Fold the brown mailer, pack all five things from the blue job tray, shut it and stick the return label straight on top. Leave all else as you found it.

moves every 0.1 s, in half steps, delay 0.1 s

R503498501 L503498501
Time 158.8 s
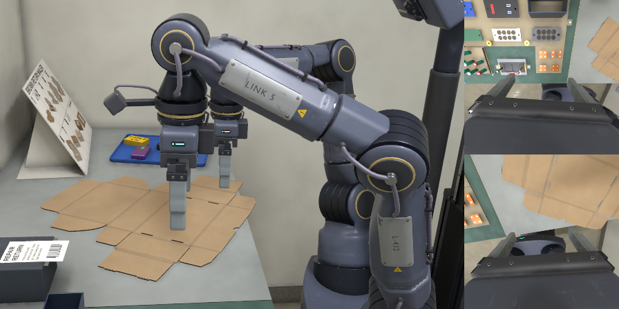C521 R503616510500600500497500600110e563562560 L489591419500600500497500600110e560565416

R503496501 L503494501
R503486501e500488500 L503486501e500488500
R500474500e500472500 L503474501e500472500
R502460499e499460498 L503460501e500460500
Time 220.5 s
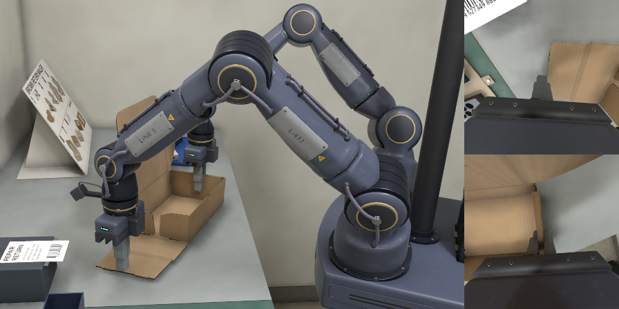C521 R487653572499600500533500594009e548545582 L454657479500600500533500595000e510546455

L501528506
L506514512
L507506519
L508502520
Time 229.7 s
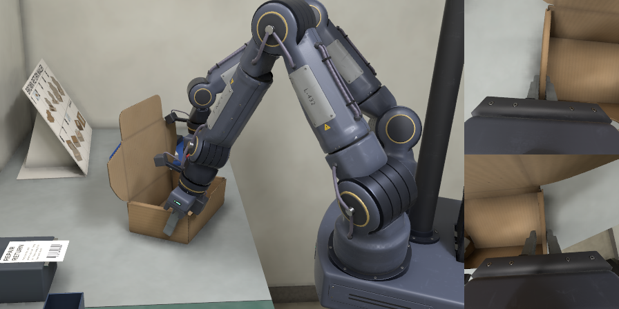C521 R487644572500600500533500595022e551542581 L473656518462591513533500594010e528534489

R459440443472502510507
R440454410460502514490
R439476392456500516500e474532520
R444492383458500515490
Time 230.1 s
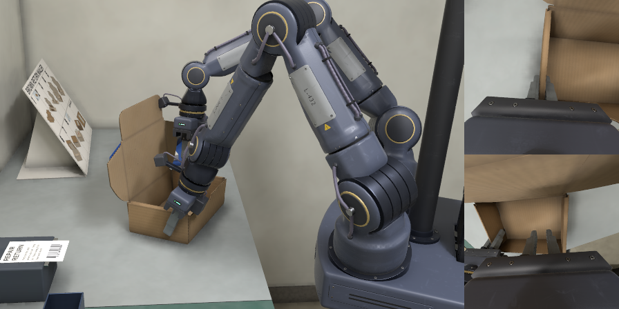C521 R478633559493598480533521592019e553541583 L473656518462591513533500594009e528534489

R447498385460500514500
R448498383462500513493
R449500385461502516500
R456514399466502513500
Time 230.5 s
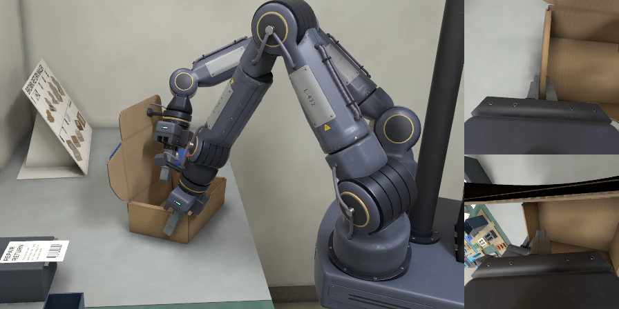C521 R467633535484587454529549582000e546549585 L473656518462591513533500594009e528534488

R472540433478500509500
R484550461488500506500 L502500499
R495540487 L502504499
R501526497498500501500 L503506501
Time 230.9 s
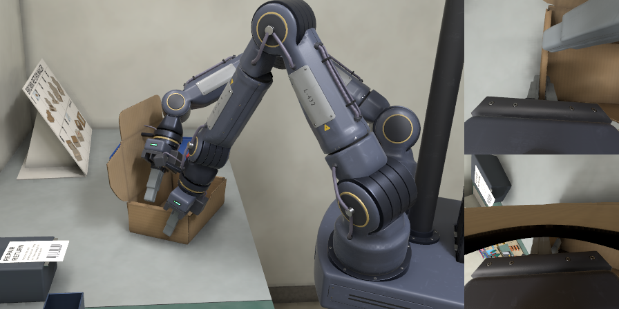C521 R461640522479579442527561574000e538559585 L473656518462591514533500594009e528534489

R503522501 L503508501
R502528499 L503512501
R503536501 L503514501
R503540501 L503514501
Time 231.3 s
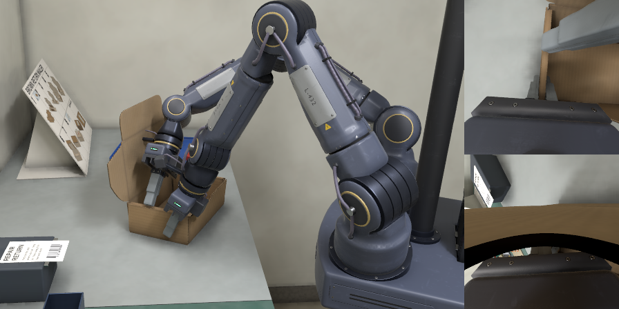C521 R461642522479578441526563573000e537561585 L473657518461591514533500594010e528535490

R502540499
L501508502500500500496
R502540499 L501504502500500500497
hold
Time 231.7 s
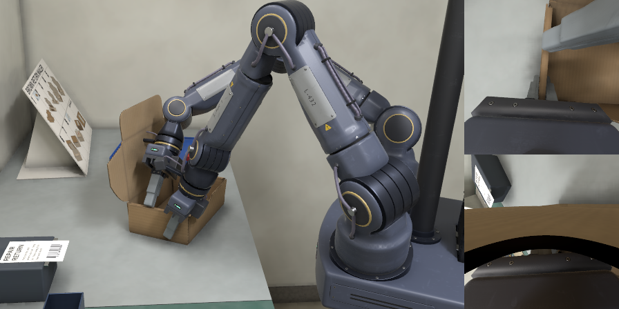C521 R461642522478577440526564572000e537562586 L473658518462591514533500594010e527535490

L501504502500500500495
hold
L501504502500500500514
L501504502500500500495
L501504502500500500495
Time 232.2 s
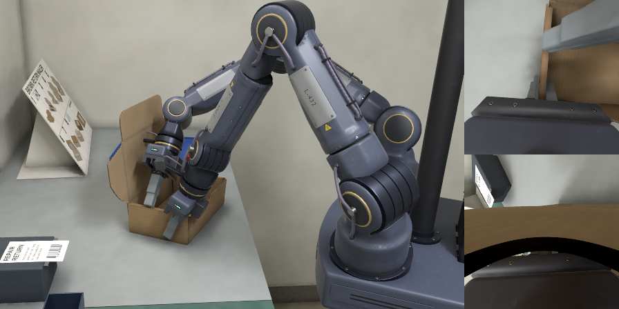C521 R461642522478577440526564572000e537562587 L473658518461591514533500594009e527536490

hold
L498500501500500500486
hold
hold
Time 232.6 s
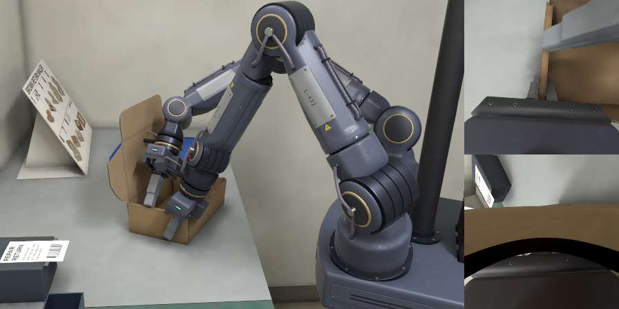C521 R461642522478577440526564572000e537562587 L473658518462591514533500594010e527536491

hold
hold
hold
hold
R505518497 L503498501498500501519
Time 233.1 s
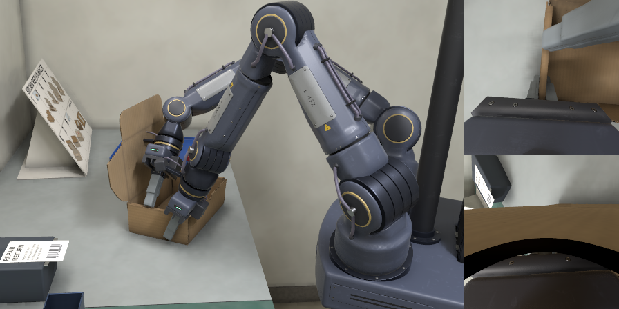C521 R461642522478577440526564572000e537562587 L473658518462591514533500594010e527536491

R507496496 L504496500
R507480496 L504498498500500500500
R507468496 L503496496
R504466500
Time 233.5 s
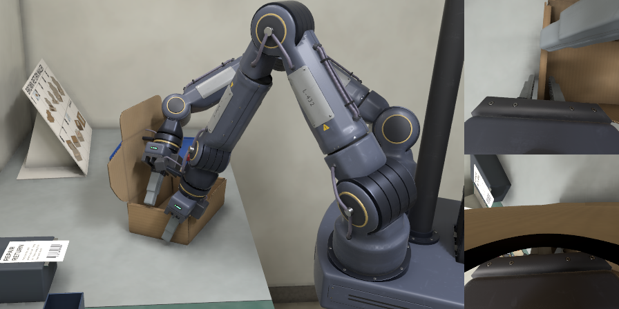C521 R461640522479578441527562574000e538560585 L473658518462591514533500594029e528535491

R503474501
R501484502
hold
hold
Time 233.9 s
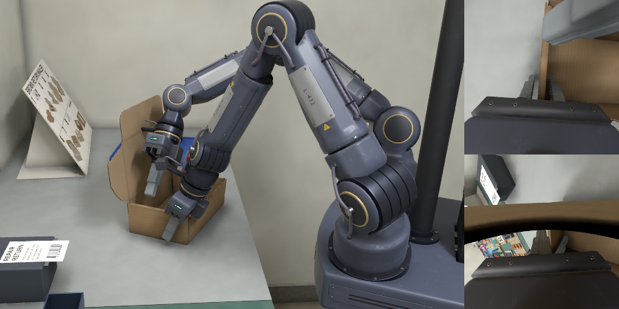C521 R462635522479579442527562574000e539557584 L474658518462591514533500594029e528535491

hold
hold
hold
R504500500 L504500498
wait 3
R526474532508500498514 L502450499
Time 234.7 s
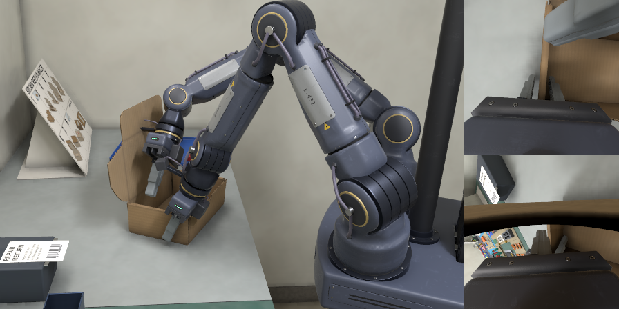C521 R462636522479579442527562574000e540556585 L474658517462591514533500594029e529535491

R551454568517500493510 L502398499500502500500
R572452595525500492500 L503370494497508499500
R580474607530500489514 L502384487494520497500
R584482619532500488500 L500414478488540495500
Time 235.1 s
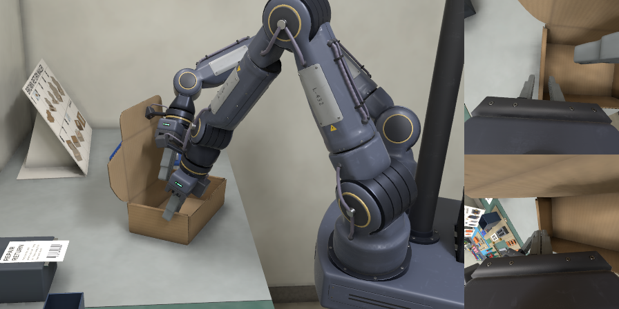C521 R470629534482585450529553580008e548547587 L474642517462591514535500594029e533528474

R584484619532500488509 L501448468485558492500
R584482619532500488500 L503472462482566491500
R586482618532500488512 L504478460482570491500
R586482618531500486500e563470512 L504482460482570491500
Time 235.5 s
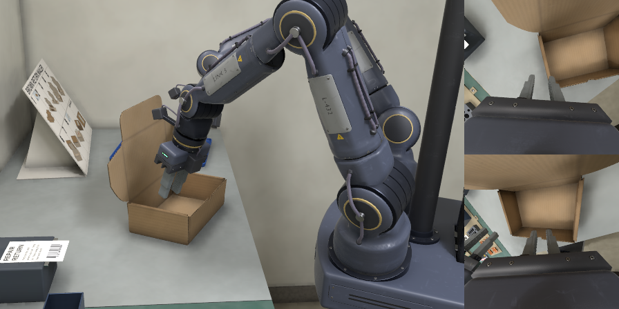C521 R487625558488595470532532589019e563536590 L474628511472595517566506575029e535527456

R587480619531500486506 L503482458479570490500
R587480619532500488500 L501482459480570492500
R581480609530498489500 L503482458482568491500
R555488571 L503480453482568491500
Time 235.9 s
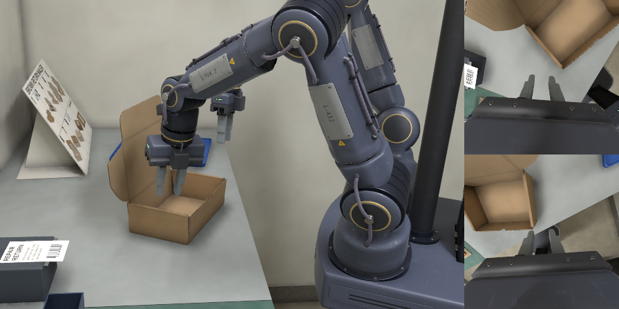C521 R504621582496600491534509594030e577530591 L474625503486598514594509533029e534528450

R522496529507500496500 L501482454480568492505
L499482455480570492500
L501482459482564491500
R502498499502500499500 L501488472488540495497
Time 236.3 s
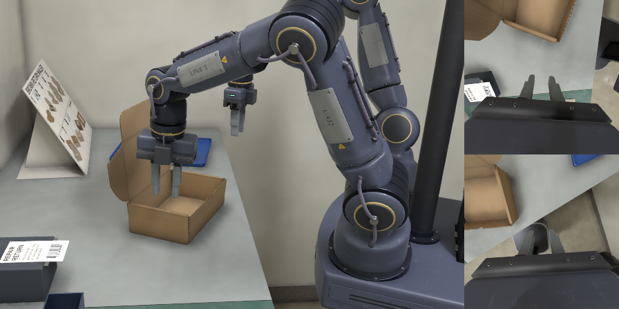C521 R510620591500600499534501594030e582528592 L474621493497600505599504484034e533530447

hold
hold
L503498501500500500507
hold
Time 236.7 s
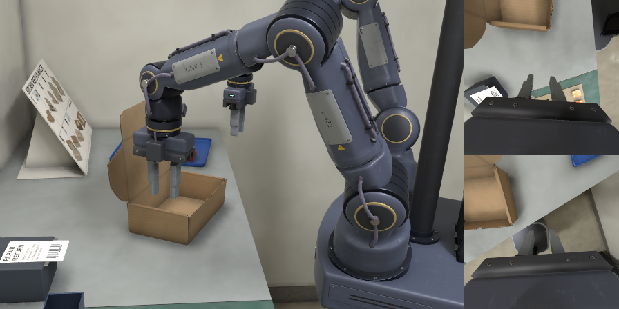C521 R510620591500600500534500594030e582528591 L474620490500600500594500466031e532530446

hold
hold
B503497504
B511489518
B522479536
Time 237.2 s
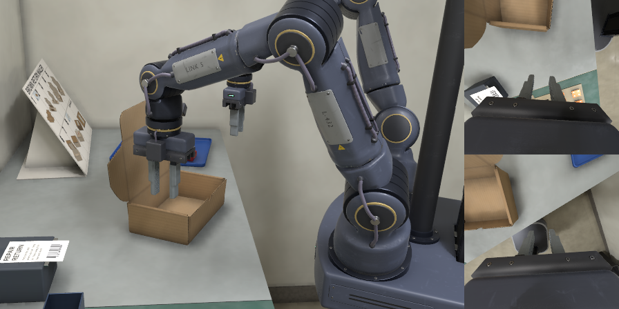C521 R510619591500600500533500594030e581528592 L474619490500600500594500467031e532530447

B531470552
B537465561
L501500502 B538464563
B536466559
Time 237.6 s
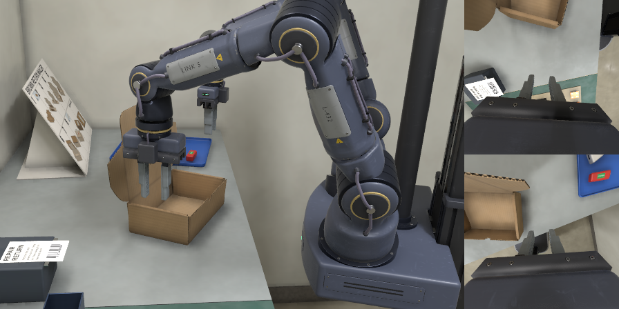C521 R489620592500600500519500598030e563528602 L469619487500600500598500481031e533530452

B528473547
B517484528
hold
hold
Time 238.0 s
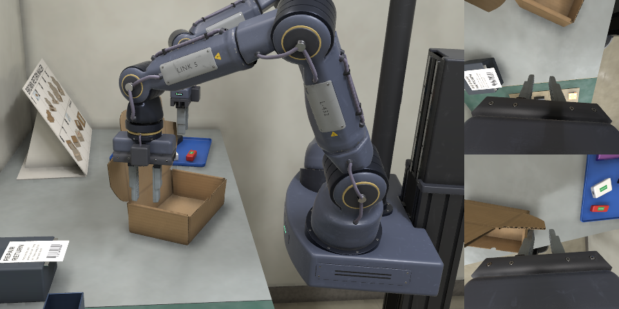C521 R473620591500600500507500600030e543528610 L466620484500600500600500493031e534530457

hold
hold
hold
hold
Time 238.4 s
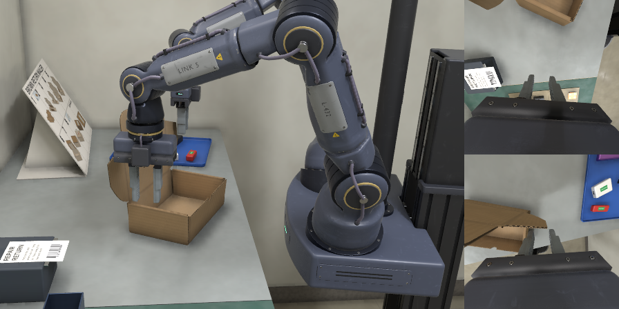C521 R474620591500600500507500600030e542528610 L466620483500600500600500493031e534530457

hold
R492510545500478504505
R480524592497456508511
R474530619496446509500
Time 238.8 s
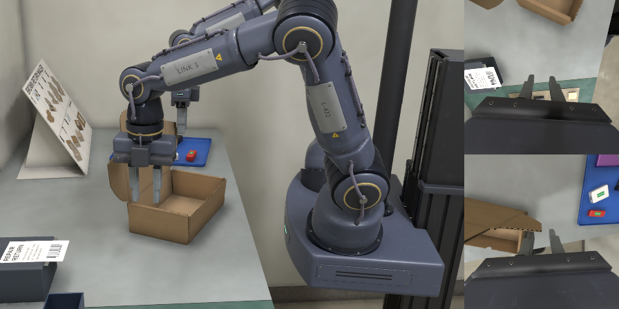C521 R472621597498600500497500600031e543528611 L466620483500600500600500493031e534530457

R475530617497446511510
R475530612498446510500
R475530612498446510506
R476528610496446509500
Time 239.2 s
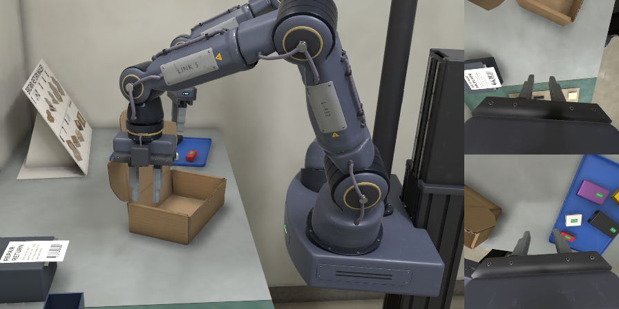C521 R467628620493600495460501592053e541533620 L466620484500600500600500493031e534530457

R476530614496444509506
R477530611496446509500
R478530613494446510505
R478528609493446508500
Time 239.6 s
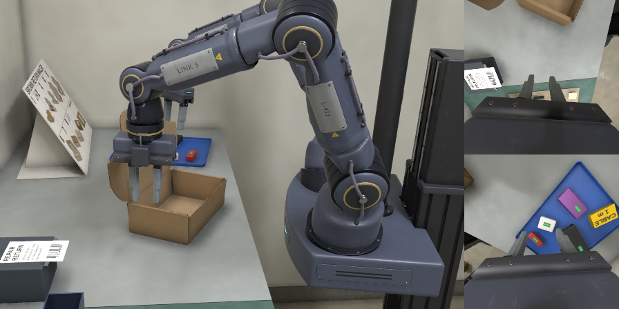C521 R461634644490599488428501569064e537542632 L466620484500600500600500493031e534530457

R478528609492446506506
R478528604494448505500
R481526598494452505500
R487516570497466506500
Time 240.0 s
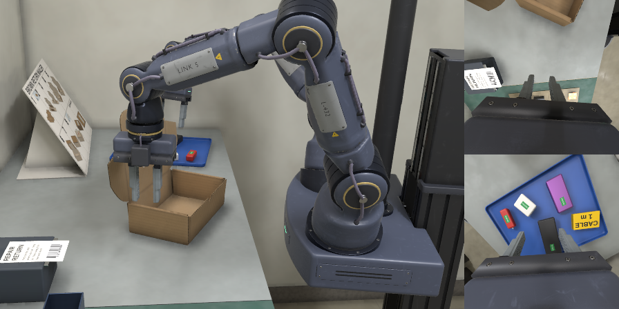C521 R456640666493597479407501538070e530559643 L466620484500600500600500493031e534530457

R494506532497484504500
R500496504501496502500
R501496497
hold
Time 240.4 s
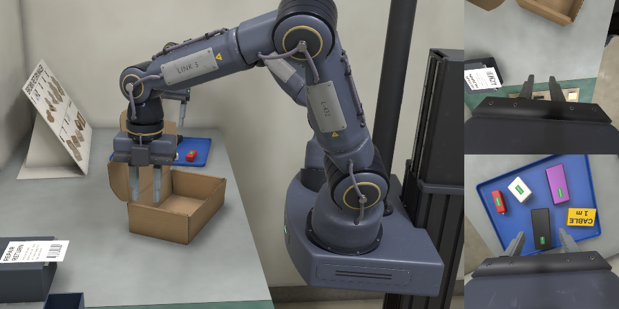C521 R455642673494597476404500527070e525571647 L466619484500600500600500493031e534530457

hold
hold
R500496496
hold
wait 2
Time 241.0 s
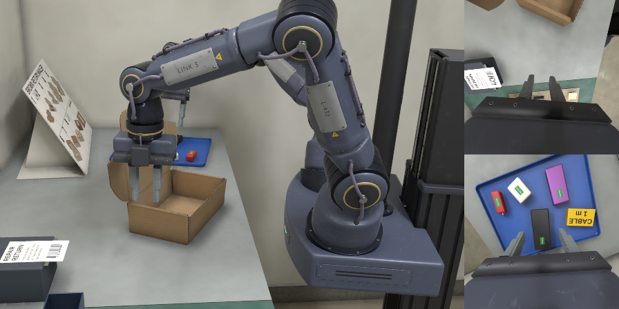C521 R455642672493597476404500527070e525570646 L466620484500600500600500493031e534530457

R505530497
R507564496500498500500
R508578498
R504566498
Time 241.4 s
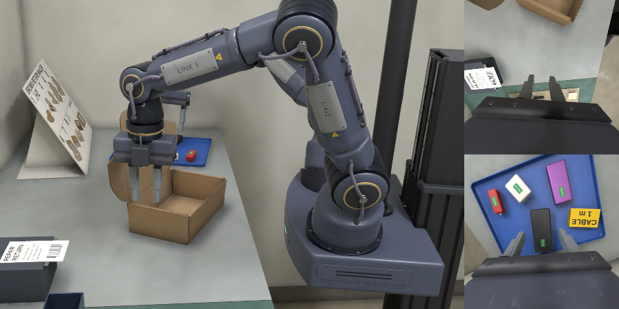C521 R455648672494597476404500527070e525572647 L466620484500600500600500493031e534530457

R502542499
R501526497
R502508499
hold
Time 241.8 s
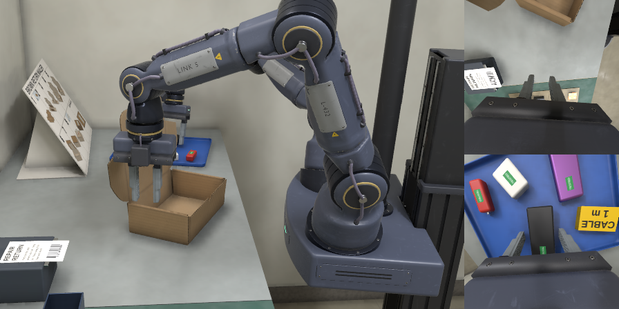C521 R456659672494597476404500526070e524577648 L466620484500600500600500493031e534530457

hold
R502498499500500500460
R502498499500500500460
R501498497500500500460
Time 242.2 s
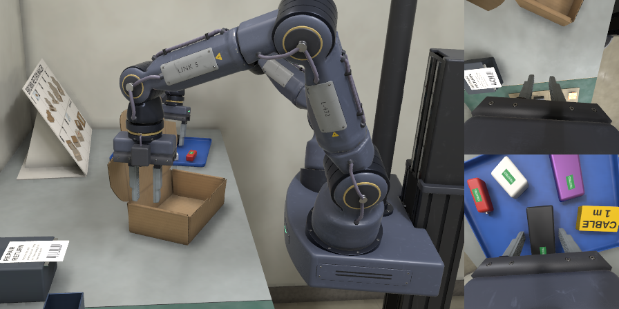C521 R456659672494597476404500527070e524577649 L466619484500600500600500493031e534530457

R501498497
hold
hold
R502498499501500502460
R502498499501500502490
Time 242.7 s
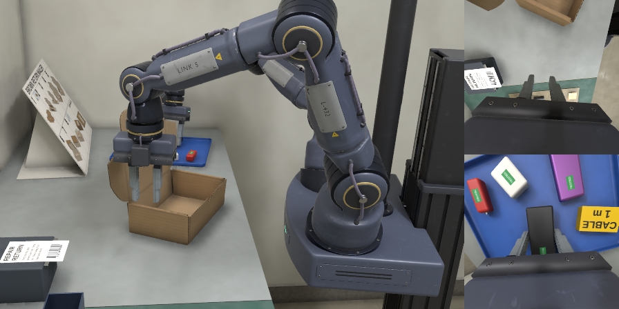C521 R456659672494597476404500527050e524577649 L466620484500600500600500493031e534530457

R502498499500500500490
R502498499500500500490
hold
hold
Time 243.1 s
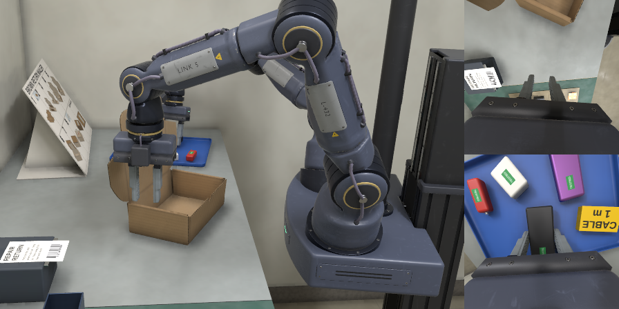C521 R456659672494597476404500527050e524577649 L466620484500600500600500493031e534530457

hold
hold
R504450495
R508404489500502500500
R522390459501512502500
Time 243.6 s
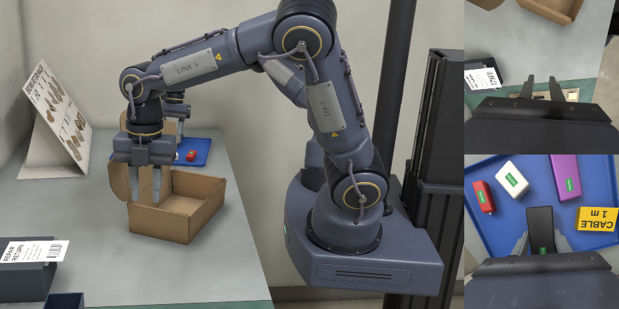C521 R456654672493597476404500527050e524575648 L466620484500600500600500493031e534530457

R542412424500524500500
R556436399500532500500
R561452392499536498500
R564460385499538498500
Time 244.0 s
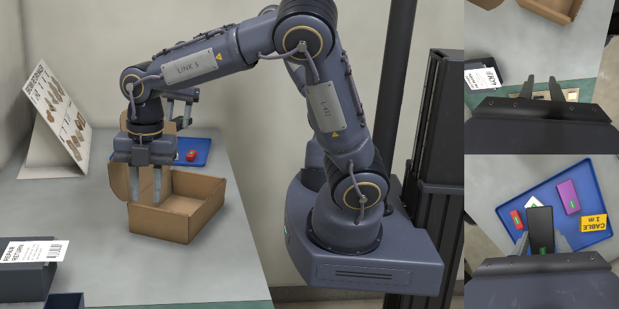C521 R464638656489597479410499543050e536553643 L466619484500600500600500493031e534530457

R565460383499538498500
R564462385498536501500
R564462385498536501500
R564462385499538498500
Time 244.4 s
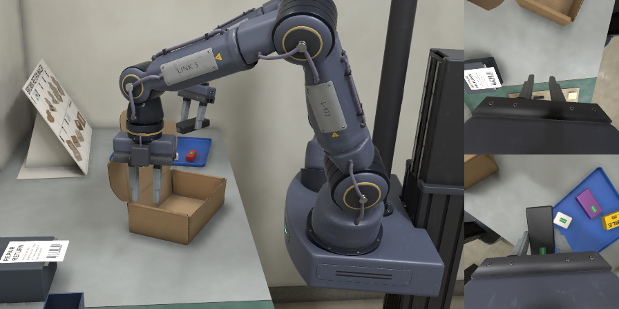C521 R477630633483597482425499566050e551535631 L466620484500600500600500493031e534530457

R564462388499538498500
R564462385499538498500
R564464388499536498500
R556468383499538498500
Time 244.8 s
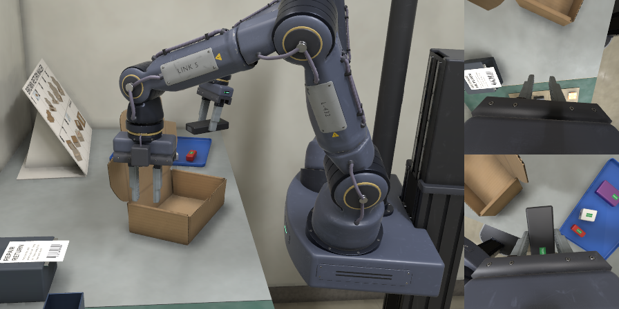C521 R490623609480597487446500584050e567525619 L466620484500600500600500493031e533530457

R544474380498540501500
R519488380498540501500
R495504378499540498500
R468520382499538498500
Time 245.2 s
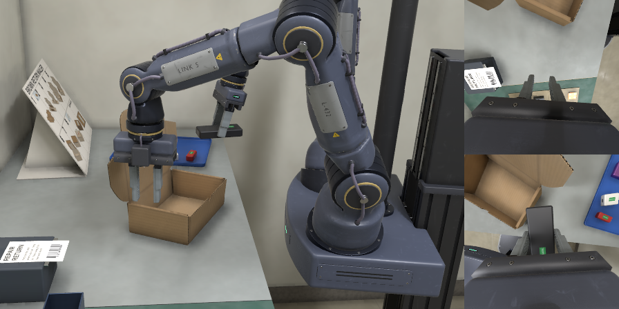C521 R497619585476597494471499596050e575523615 L466619484500600500600500493031e533530457

R450528382498540501500
R440534385498540501500e347526467
R439536387498538501500
R438536390498538501500
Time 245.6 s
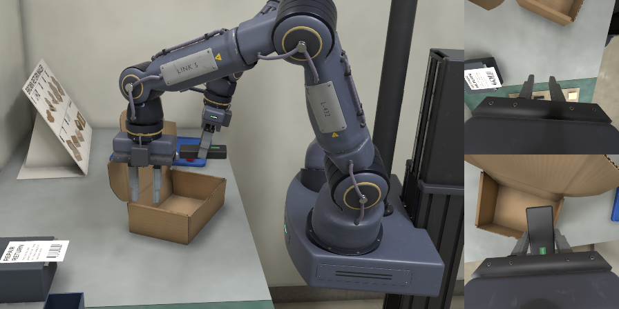C521 R487626561476597500499499600050e548526612 L466620484500600500600500493031e533530457

R437536388499538503500
R436536389499538503500
R440536398498536501500
R461524430500526500500
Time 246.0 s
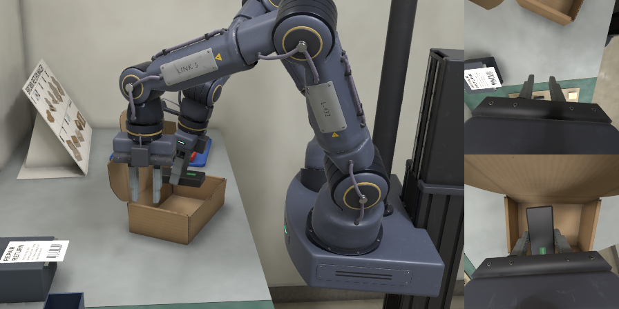C521 R474634538477597506525500597050e525534594 L466620483500600500600500493031e534530457

R483508473
hold
hold
hold
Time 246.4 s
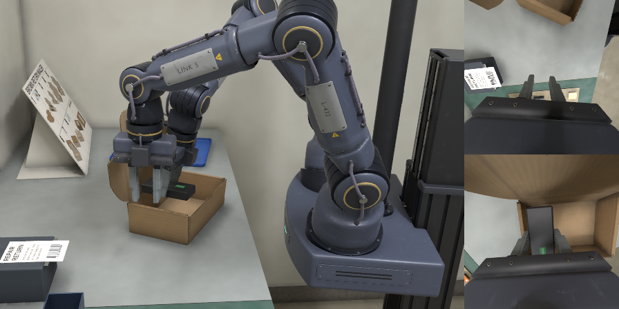C521 R470636532477597508533500595050e519539584 L466620483500600500600500493031e534530457

hold
R502498504
R503498505
hold
hold
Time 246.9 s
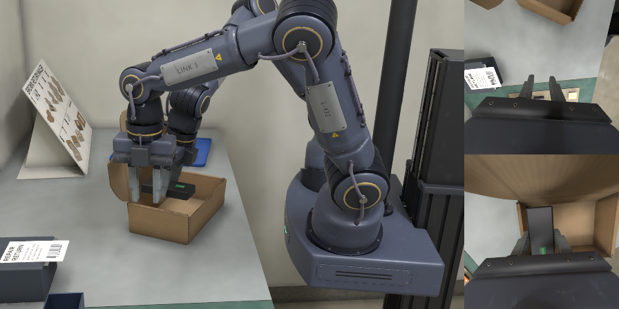C521 R470636532477597508533500595050e519538584 L466620483500600500600500493031e534530457

hold
R501540502
R501584502e465536480
R501604502
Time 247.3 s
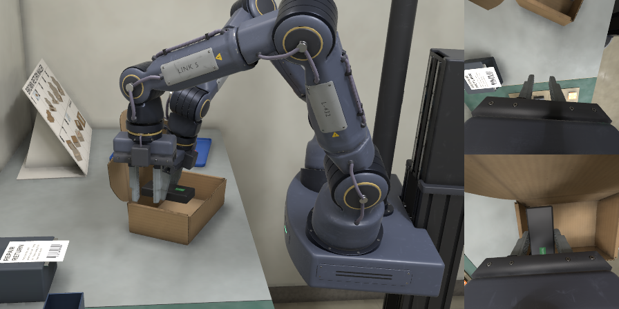C521 R470642532477597508533500594050e518539584 L466620483500600500600500493031e534530457

R501588502
R503560501
R503532501498500501514
R503512501498500501509
